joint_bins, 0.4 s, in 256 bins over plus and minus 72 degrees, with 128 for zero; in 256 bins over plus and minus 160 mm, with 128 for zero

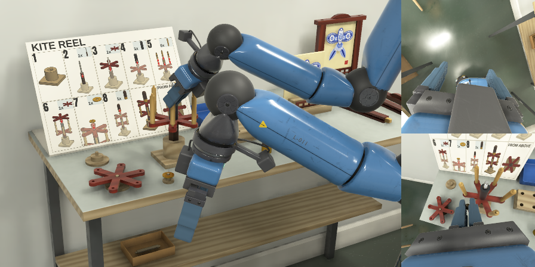R joints -1 14 101 -25 -81 -145, 626 -304 183, 53 -41 -74, -62 -78 0, 10. L joints -5 15 104 1 -104 -3, 561 171 155, 26 -4 -97, -14 -99 0, 94. Torso joints 687. Base. Camera 525 1033 675, 2 -92 -40, -100 -3 1

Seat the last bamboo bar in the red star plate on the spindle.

128 128 127 128 129 129 1 128 128 128 128 128 128 255 128 128 128 128
